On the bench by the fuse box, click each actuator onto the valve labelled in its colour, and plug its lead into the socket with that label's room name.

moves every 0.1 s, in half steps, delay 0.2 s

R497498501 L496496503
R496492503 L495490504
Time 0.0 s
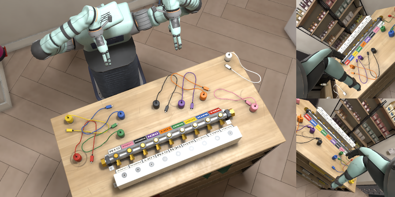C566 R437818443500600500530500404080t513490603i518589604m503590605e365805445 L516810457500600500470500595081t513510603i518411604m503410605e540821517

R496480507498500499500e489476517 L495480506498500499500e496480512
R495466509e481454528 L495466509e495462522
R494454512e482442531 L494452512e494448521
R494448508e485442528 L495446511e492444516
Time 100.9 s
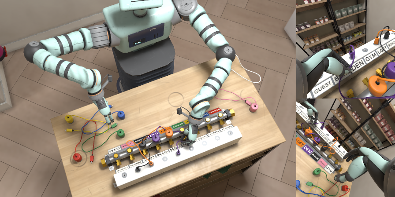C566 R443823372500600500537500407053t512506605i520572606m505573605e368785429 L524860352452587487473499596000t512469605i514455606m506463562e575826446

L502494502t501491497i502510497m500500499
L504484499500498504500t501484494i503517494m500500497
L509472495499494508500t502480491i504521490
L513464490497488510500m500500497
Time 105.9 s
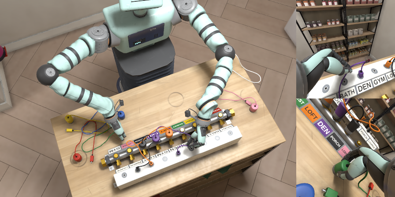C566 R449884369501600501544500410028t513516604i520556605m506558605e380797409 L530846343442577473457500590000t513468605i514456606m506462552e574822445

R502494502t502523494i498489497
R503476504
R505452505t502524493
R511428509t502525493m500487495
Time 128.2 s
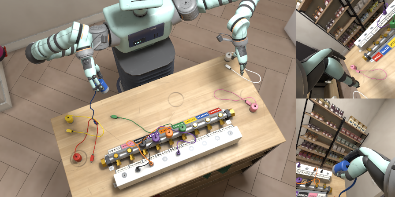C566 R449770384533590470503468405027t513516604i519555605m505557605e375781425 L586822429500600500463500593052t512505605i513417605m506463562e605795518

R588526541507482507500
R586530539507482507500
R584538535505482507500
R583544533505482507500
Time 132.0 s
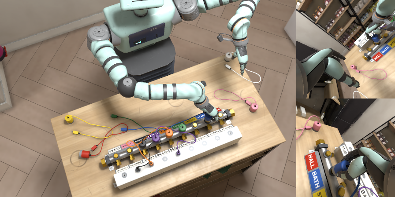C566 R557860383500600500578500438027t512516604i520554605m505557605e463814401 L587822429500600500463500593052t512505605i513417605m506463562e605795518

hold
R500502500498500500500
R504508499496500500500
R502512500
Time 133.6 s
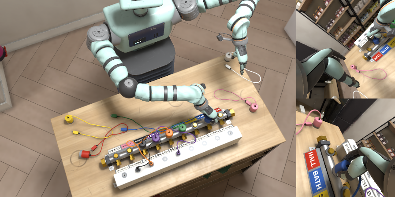C566 R558867382501600498578498438027t512516604i520554605m505556605e464818401 L587822429500600500463500593052t512505605i513417605m506463562e605795518

hold
hold
R498508502
R498498502
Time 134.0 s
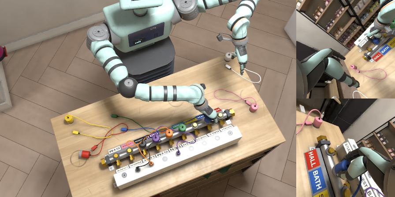C566 R558867382501600498579498438027t512516604i520554605m505556605e465818401 L586822429500600500463500593052t512505605i513417605m506463562e605795518

R498494502
R498492502
hold
R498492504
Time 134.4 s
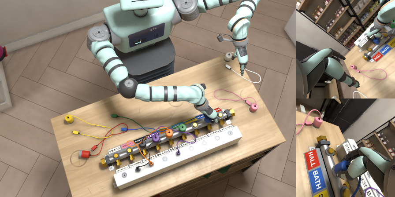C566 R558867382500600499578499438027t512515605i520554605m505556605e464817401 L587823429499600500463499593052t512505605i513417605m506463562e605795518

hold
hold
R498494502t501516497i499493498m500493497
R498496502t500501500i500500501m500499500
Rt500499500i500501500m500501500
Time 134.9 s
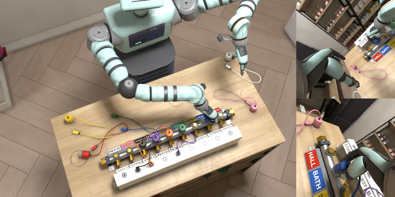C566 R558866382500600499578499438027t512515605i520554605m505556605e464817401 L587822429500600500463500593052t512505605i513417605m506463562e605795518

Rt500499500i500502500m500502500
Rt500499499i500502499m500502499
Rt500498500i500503500m500503500
R496490501t501494500i500510500m500508500
R496480501t501491500i500515500m500513500
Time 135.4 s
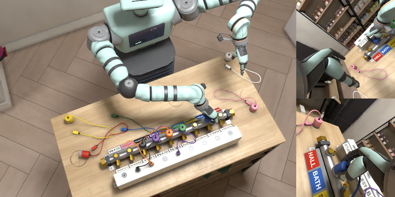C566 R558866382500600498578499438034t512512604i520557605m506560605e464817401 L587822429500600500463500593052t512505605i513417605m506463562e605795518

R496462501t501495500
R496448503
R496440503t500501500
R498438502
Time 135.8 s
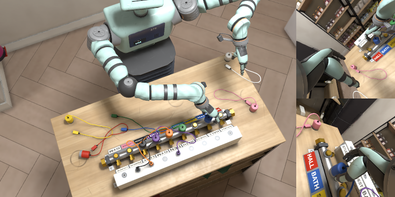C566 R558859382500600498578499438053t513505605i520571606m506572605e464812401 L587822429500600500463500593052t512505605i513417605m506463562e605795518

R498450502
R496466501
R496480501
hold
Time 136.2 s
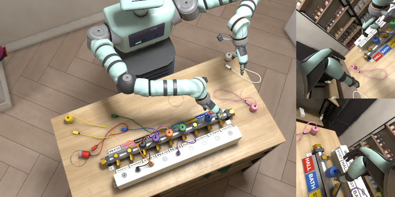C566 R558849382500600498578499438053t513506605i520572605m506572605e464806402 L587822429500600500463500593052t512505605i513417605m506463562e605795518

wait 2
Ri499501500m500499500
Rt500496500i498505500m499489497
Rt500490500i496511500m499472483
Rt500486499i495513499m499468467
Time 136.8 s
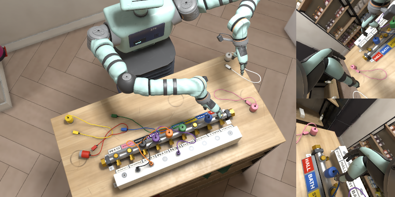C566 R557849382500600498578499438053t513506605i520572605m506572605e464806402 L587822429500600500463500593052t512505605i513417605m506463562e605795518

Rt500487498i494512498m500477465
Rt500492499i498507499
Ri498503499m501498488
hold
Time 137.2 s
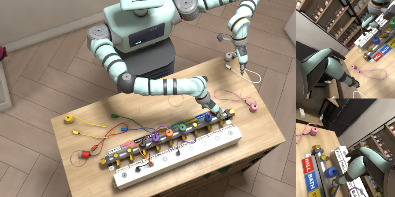C566 R557849382500600498578499438058t513492604i514588604m504538571e464806402 L587822429500600500463500593052t512505605i513417605m506463562e605795518

Rm500500497
hold
R490486503500502500500t500509501i500495501
R473468505498506502500t500515501i500489501e485486494
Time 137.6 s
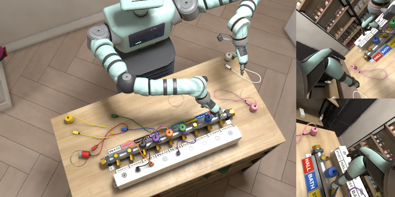C566 R557849382500600498578499438061t513490603i513589604m505537563e464806402 L587822429500600500463500593052t512505605i513417605m506463562e605795518

R454456510493510505500t500514501i500487501
R436456514491516509500t500511500i500486500
R419470518488520513500t500512500i500487500
R407488521486526516500t500504500i500496500
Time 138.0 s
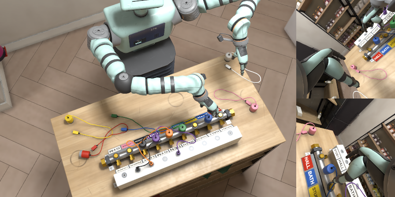C566 R551842384498600495575499434040t513504605i513577605m505537563e458799400 L587823429499600500463500593052t512505605i513417605m506463562e605795518

R401504520486528518500t501513499i501489500m500500498
R399516520487530521500t500502500i500496500m500500499
R399524518489530523500t500502500i500496500
R400526514489530523500t500504499i500493499e479474505
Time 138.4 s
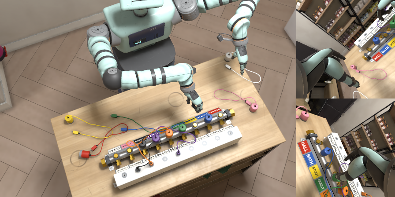C566 R533841387487598487563498422027t513512605i513568605m505537562e450791400 L587822429500600500463500593052t512505605i513417605m506463562e605795518

R400530508489530523500t501515497i501484497m500500498e483482504
R401534504491530523500t499500500i500501500m500500501e489486505
R402534498491530523500t499495501i499507501e490490503
R403536490493530523500
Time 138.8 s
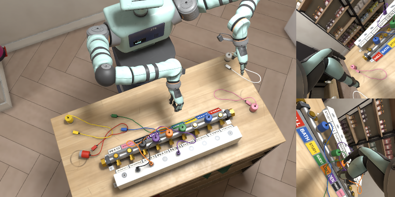C566 R511847389469594484545499411014t513520604i514557604m505537561e444785401 L587822429499600500463500593052t512505605i513417605m506463562e605795518

R406540480495530526500
R411542473495530526500
R413546467497530524500
R416550463499530524500e496528485
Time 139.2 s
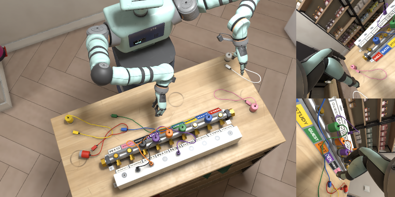C566 R488856386448585488521500402022t512515605i513564605m505537562e440784401 L587822429500600500463500593052t512505605i513417605m506463562e605795518

R422556464499526522500e498540482
R429560469498522520500e500542482
R438558476498518516500
R449556486501512510500
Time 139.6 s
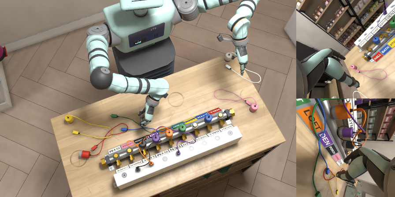C566 R470868379433575500501501400023t512515605i513564605m505537562e439791397 L587822429500600500463500593052t512505605i513417605m506463562e605795518

R463548491
R474534497500502502500
R484522500
R490512501
